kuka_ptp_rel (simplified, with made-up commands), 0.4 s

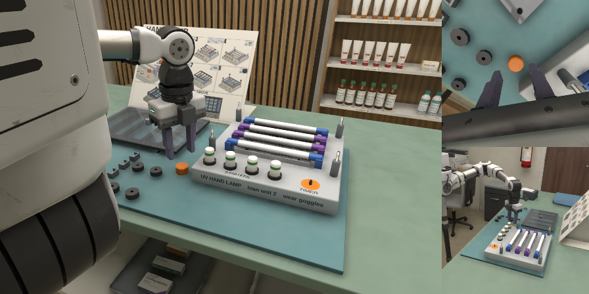R joints -74 101 90 118 81 85 77, 656 109 68, 0 0 -100, 86 -51 0, 43. Torso joints 620. Base. Camera 145 -184 394, 82 32 -48, 36 -93 1

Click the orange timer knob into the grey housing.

PTP_REL {A1 0.18, A2 -0.74, A3 1.27, A4 -0.01, A5 1.11, A6 -0.75, A7 -0.08}
GRIP(45.5)
